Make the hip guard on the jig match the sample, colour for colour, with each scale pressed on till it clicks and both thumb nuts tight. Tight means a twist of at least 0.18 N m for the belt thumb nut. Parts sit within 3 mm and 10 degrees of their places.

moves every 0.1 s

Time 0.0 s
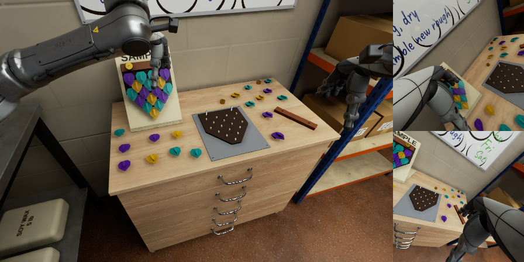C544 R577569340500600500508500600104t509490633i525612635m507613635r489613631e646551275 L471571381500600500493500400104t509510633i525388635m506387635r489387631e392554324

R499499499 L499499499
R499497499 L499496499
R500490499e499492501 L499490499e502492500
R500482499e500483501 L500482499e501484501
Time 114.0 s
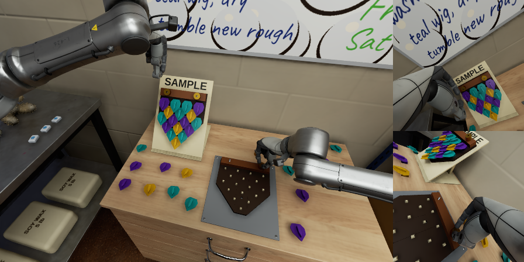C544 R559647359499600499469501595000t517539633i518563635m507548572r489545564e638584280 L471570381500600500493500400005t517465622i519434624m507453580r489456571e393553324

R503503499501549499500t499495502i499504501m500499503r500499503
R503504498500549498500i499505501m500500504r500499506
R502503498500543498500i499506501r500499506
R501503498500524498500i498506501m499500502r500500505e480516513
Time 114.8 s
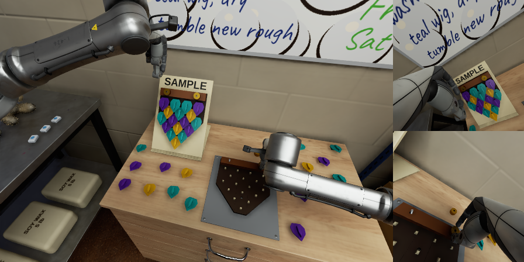C544 R559647359499600501535499594009t516533635i516570637m507547577r489544571e625601285 L471570381500600500493500400005t517465622i519434624m507453580r489456571e392553324

Ri499502500m500500502
Ri500498499m500500502
Ri500497499m500500502
Ri500497499
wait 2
R499498499i500499500
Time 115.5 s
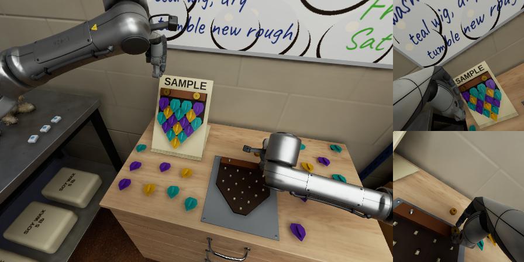C544 R559647359499600501535500594008t516533635i516568635m507547580r489544571e625602284 L471570381500600500493500400005t517465622i519434624m507453580r489456571e392553324

R499496500
R500494500
R500492499
R500490499
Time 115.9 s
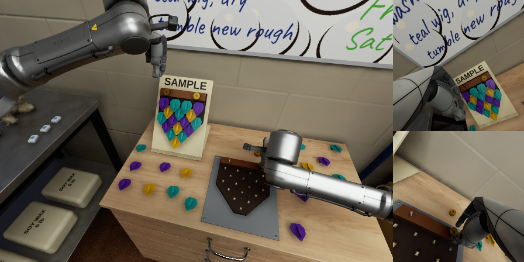C544 R559645359499600501535500594008t516533635i516567636m507547580r489544571e625601285 L471570381500600500493500400005t517465622i519434624m507453580r489456571e392553324

R500489499
R500492499
hold
hold
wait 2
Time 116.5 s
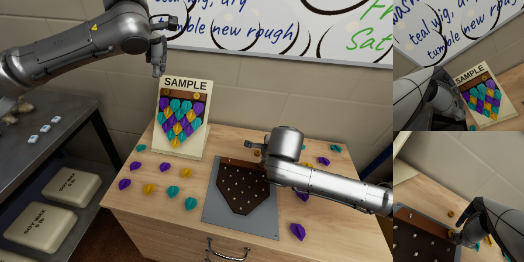C544 R559642359499600501535500594008t516533635i516567636m507547580r489544571e626600286 L471570381500600500493500400005t517465622i519434624m507453580r489456571e392553324

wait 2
R501500499
hold
R500499499
hold
R500499499500501500500t500499500i500501500
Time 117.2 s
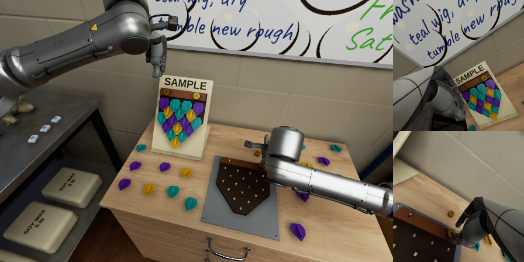C544 R559642359499600501535500594008t516533635i516567636m507547580r489544571e626600285 L471570381500600500493500400005t517465622i519434624m507453580r489456571e392553324

R500501498500505500500t500496500i500504500
R499504497500509500500t499493500i500508500
R499505498499511499500
R500505498499510499500
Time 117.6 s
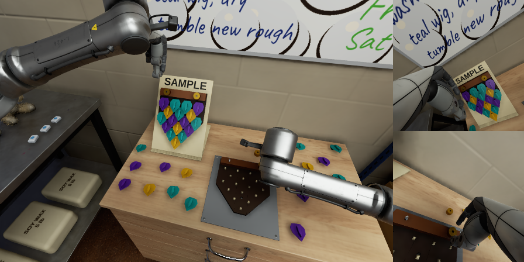C544 R559644358499600500547500588018t515527635i517575636m507547580r489544571e623603287 L471570381500600500493500400005t517465622i519434624m507453580r489456571e392553324

R499502498500506499500
R500500499
hold
R500499499500500500500
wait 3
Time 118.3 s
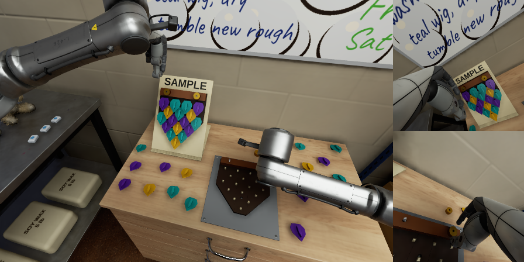C544 R559645358500600500551500586019t515526635i517575636m507547580r489544571e621604287 L471570381500600500493500400005t517465622i519434624m507453580r489456571e392553324

R500504499
R499508499e499501501
R499509499
R500506500
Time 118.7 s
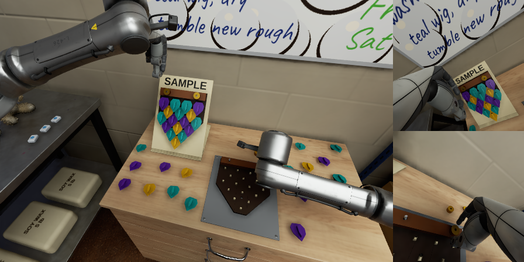C544 R559648358500600500550500586019t515526635i517575636m507547580r489544571e621604287 L471570381500600500493500400005t517465622i519434624m507453580r489456571e392553324

hold
R500498499
R500497499
hold
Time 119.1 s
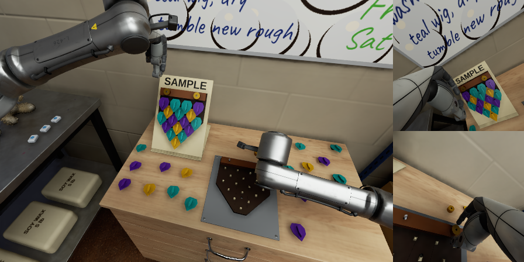C544 R559648358500600500550500586019t515526635i517575636m507547580r489544571e621605287 L471570381500600500493500400005t517465622i519434624m507453580r489456571e392553324

hold
R500499499500499500500t500501500i499499500
R500499499500496500500
R500498499500492500500i500499500
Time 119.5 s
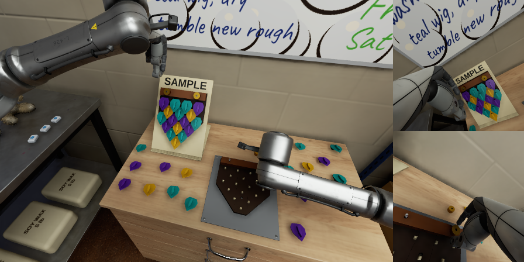C544 R559648358500600500547500588018t515527635i516575636m507547580r489544571e622604287 L471570381500600500493500400005t517465622i519434624m507453580r489456571e392553324

R500498499500487500500
R500498499500473500500
R499498499500458501500e531469484
R500498498500451501500
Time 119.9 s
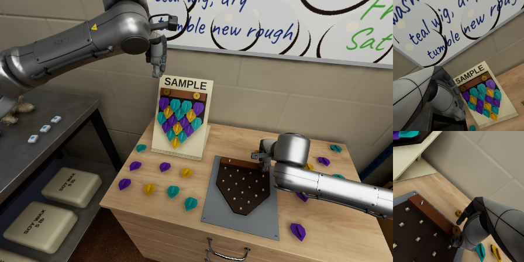C544 R559648358501600499500501600017t515527635i517575636m507547580r489544571e630597282 L471570381500600500493500400005t517465622i519434624m507453580r489456571e392553324

R501497498500449501500
R500498499500449502500
R500499499500450502500
R500499499500455502500
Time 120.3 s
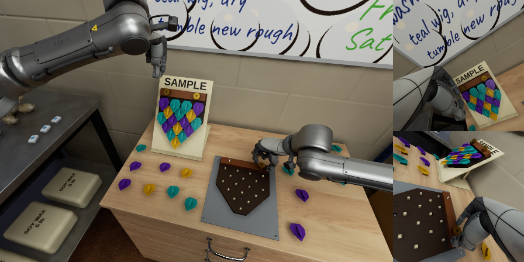C544 R559648358502600500431501572017t515527635i517575636m507547580r489544571e639578281 L471570381500600500493500400005t517465622i519434624m507453580r489456571e392553324

R501499500499461502500e495449526
R501499500500469502500
R500497500500484501500e493479515
hold
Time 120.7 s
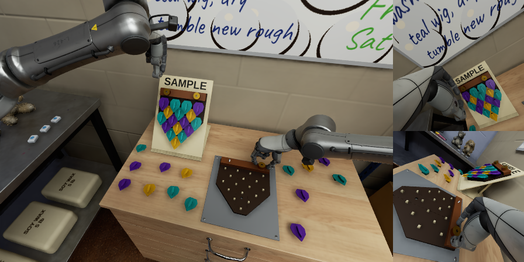C544 R559648358500600500410500543017t515527635i517575636m507547580r489544571e637562289 L471570381500600500493500400005t517465622i519434624m507453580r489456571e392553324

hold
hold
hold
hold
hold
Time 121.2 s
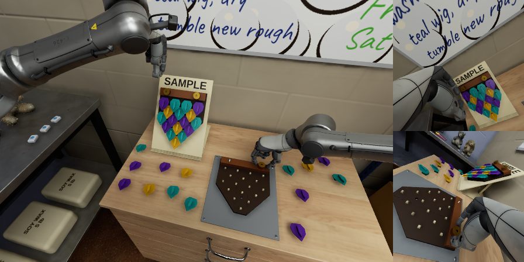C544 R559648358500600500410500543017t515527635i517575636m507547580r489544571e637562289 L471570381500600500493500400005t517465622i519434624m507453580r489456571e392553324

R501499500500497500500t501504500i500497500
R502498501501495500500t501507500i500493500
R501498501i500490500
R500499499500500500500t501506500i500494500
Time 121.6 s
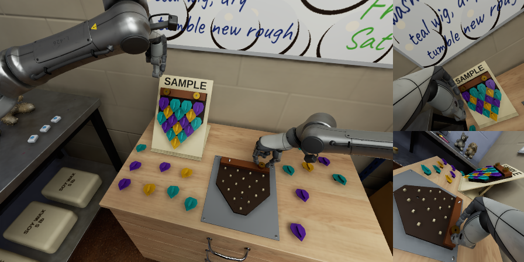C544 R560648359500600500408500539010t516532635i516570636m507547580r489544571e636561290 L471570381500600500493500400005t517465622i519434624m507453580r489456571e392553324

R500499499500501500500t501507498i501492498
R500500499500503500500t502518494i503482494m500500497r500500497
R500500499500509500500t501512496i502488496
R500501498500515500500t500506498i501493498m500500496r500500497
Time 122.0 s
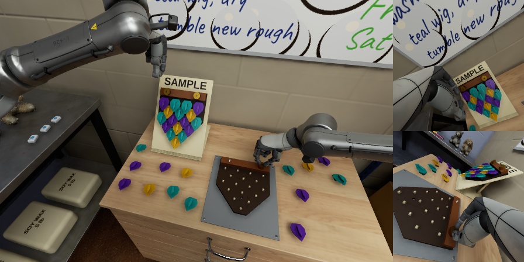C544 R560647359500600500412500548000t517540633i518563634m507547578r489544569e637562289 L471570381500600500493500400005t517465622i519434624m507453580r489456571e392553324

R500502498500519500500t499503500i500496499r500500498
R500502498500522500500t500504499i500495499m500500498
R500502498500522500500t500505498i501494498
R501503499500521500500t500506498i501492498m500500499r500501499
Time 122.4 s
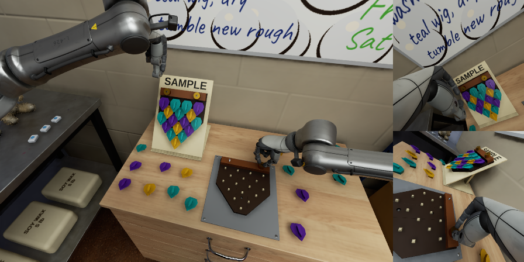C544 R560647359500600500431500573000t517540633i518563635m507547576r489544567e640570284 L471570381500600500493500400005t517465622i519434624m507453580r489456571e392553324

R501503499500520500500t500508498i501491497m500500498r500501498
R501503499500519500500t501509497i501491497
R501503499500517499500t501511496i501490496m500500498r500500498
R501503498500513499500t500512496i501489496m500500498
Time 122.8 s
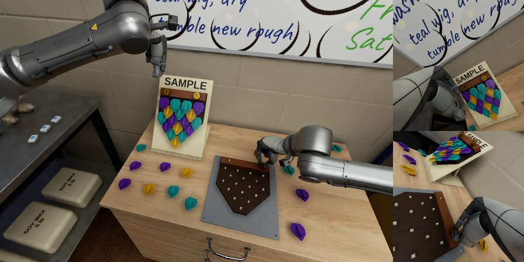C544 R560647359500600500453500588000t517539633i518562634m507547573r489545565e639578281 L471570381500600500493500400005t517465622i519434624m507453580r489456571e392553324

R501503498500509500500t501513495i502488495m500500498r500500498
R501503498500506500500t501514495i502487495m500501497r500501498
Rt501515494i502486494r500501498
Rt501516494i501485494m500501498r500501498
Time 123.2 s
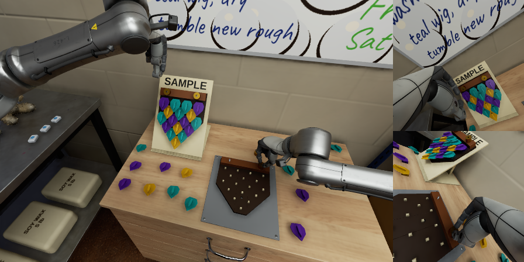C544 R560647359500600501458499591000t517539633i519562634m507548570r489546563e639581280 L471570381500600500493500400005t517465622i519434624m507453580r489456571e393553324

Rt501517493i501484493m500500498r500501498
Rt502518493i502483493
R500499499500500500500t501518493m500500498
Rt502518493r500500499
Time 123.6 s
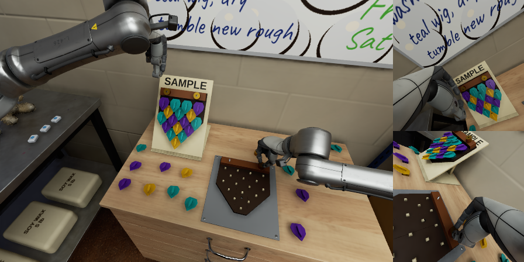C544 R560647359500600501458499591000t517540633i518562634m507548568r489546561e639581280 L471570381500600500493500400005t517465622i519434624m507453580r489456571e392553324

Rt501518493
Rt501517493
Rt501517493
R500501499500499500500t500512495i501488495m500500502r500500502
R501502498499498499500t499500499i499499499m500499505r500499506
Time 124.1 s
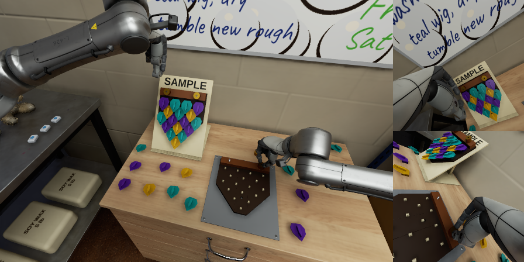C544 R560647359499600501458499591000t517539633i518562634m507548568r489546561e639581280 L471570381500600500493500400005t517465622i519434624m507453580r489456571e392553324

R501503498499498499500t498490501i498510501m500500507r500496508
Rt498487501i499512501m499499509r500497508
Rt497486502i498514502r500499506
Ri498514502m500499504
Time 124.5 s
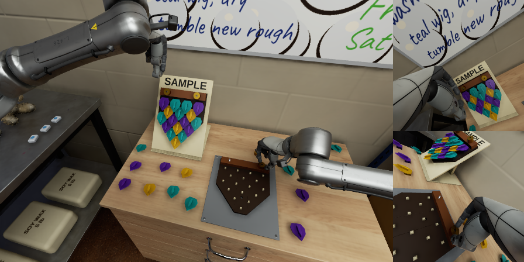C544 R560647359500600500456500590013t515528634i517568634m507547578r489543570e639581281 L471570381500600500493500400005t517465622i519434624m507453580r489456571e392553324

Rt500498500i498512502m500500502
Rt500501500i500501500m500500502
Ri500497500
Rt500501500i500495500
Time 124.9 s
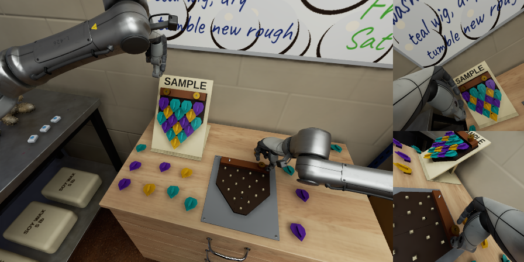C544 R560648359500600500456500590019t515526634i516577636m507547580r489544571e639581280 L471570381500600500493500400005t517465622i519434624m507453580r489456571e392553324

hold
Ri500498500
hold
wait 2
R499498499
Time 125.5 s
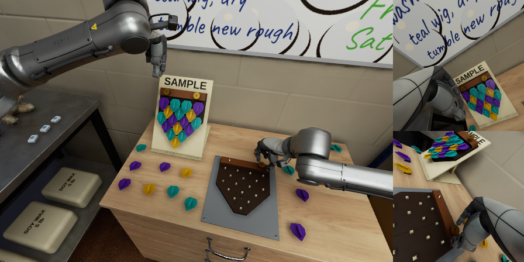C544 R560648359500600500456500590017t515527634i516574636m507547580r489544571e639581280 L471570381500600500493500400005t517465622i519434624m507453580r489456571e392553324

hold
R499499499
hold
hold
R499500498500492500500t500502500i500496500
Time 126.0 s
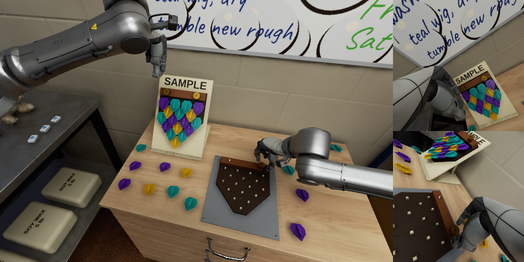C544 R560648359500600500455500589017t515527634i516574636m507547580r489544571e639581280 L471570381500600500493500400005t517465622i519434624m507453580r489456571e392553324

R499500498500485500500t501505500i500494500
R499499499500490500500t501509500i500493499
Rt500502500i500497499
Rt500506498i501489497m500500498r500500498
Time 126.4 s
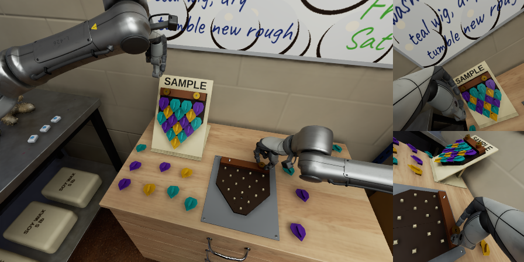C544 R559648359500600500444500583011t515532634i516571636m507547580r489544571e639577281 L471570381500600500493500400005t517465622i519434624m507453580r489456571e392553324

R500499498500502500500t501519493i504477492m500500497r500500497
R500499498500506500500t503532487i506466485m500500496r500500497
R500500498500510500500t502528488m500500497r500500497
R500502498500512500500t501520491i504477489m500500497r500500497
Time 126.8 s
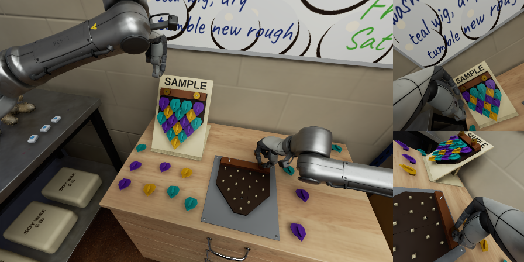C544 R560647359500600500453500588000t517539632i519563634m507547576r489544568e639579281 L471570381500600500493500400005t517465622i519434624m507453580r489456571e392553324

R500502498500513500500t501521490i503476488m500500497r500500497
R500502498500513500500t502523490i503475488m500500497r500500497
R500502498500512500500t502524489i503474487m500500497r500501497
R499502497499509500500t502525488m500500497r500501497
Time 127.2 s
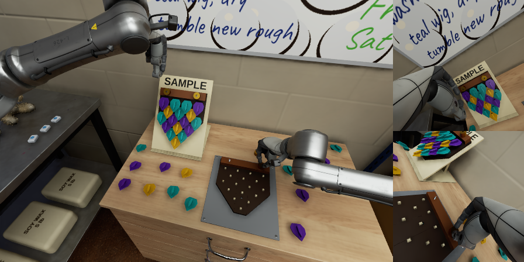C544 R560647359500600501469499595000t517539632i519562634m507547572r489544564e638584280 L471570381500600500493500400005t517465622i519434624m507453580r489456571e392553324

R499502497499506500500t502525488i503474486m500500497r500501497
R500502497500504500500t502525488m500500497
Rt502525488m500501497r500501498
Rt502525488
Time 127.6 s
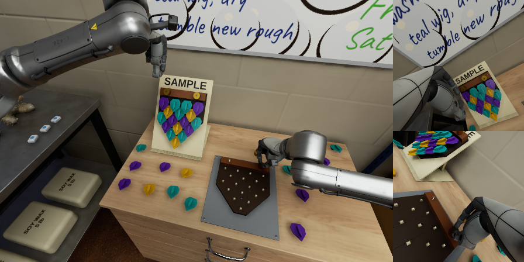C544 R560647359500600501473499596000t517539632i519562634m507548569r489545561e637586280 L471570381500600500493500400005t517465622i519434624m507453580r489456571e392553324

Rt502525488m500501499r500502499
R500499499500500500500t502525488
Rt502525488
Rt502525488
Rt502525488
R500499499500500500500t502525488
Rt502525488
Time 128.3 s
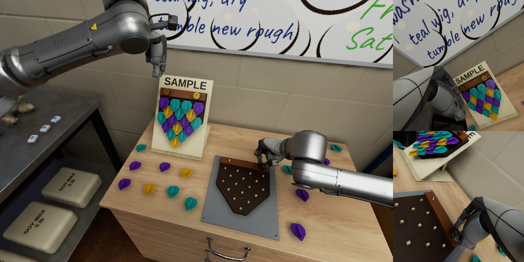C544 R560647359499600501472499596000t517539632i519562634m507548568r489547560e637586280 L471570381500600500493500400005t517465622i519434624m507453580r489456571e392553324

Rt502525488
Rt502525488
Rt502524489
R499500498t501521492i502477489m500500501r500499501
R499502497499498499500t500507498i500491496m500499506r500498505
Rt498493502i497507501m500498509r500498507
Rt498488502i497512502m500500507r500497510
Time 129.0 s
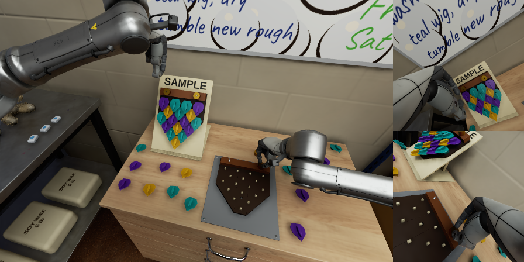C544 R559647359500600501470499595000t517539632i518564634m507547575r489545566e637585280 L471570381500600500493500400005t517465622i519434624m507453580r489456571e392553324

Rt497486502i497513502m500500503
Rt497485502i497513502m500500502r500499504
Rt499495501m500499503
Rt500501500i500499500m500500502
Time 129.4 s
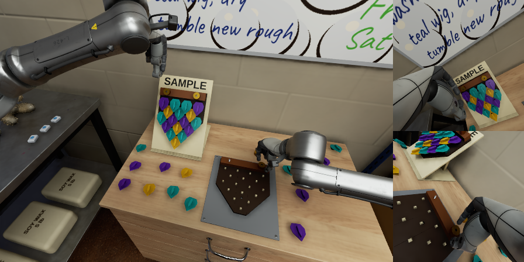C544 R559648358500600500470500596021t514524634i515577636m507546579r489543571e637586280 L471570381500600500493500400005t517465622i519434624m507453580r489456571e392553324

Rm500500502
hold
hold
R500499499500488500500t500502500i500497500
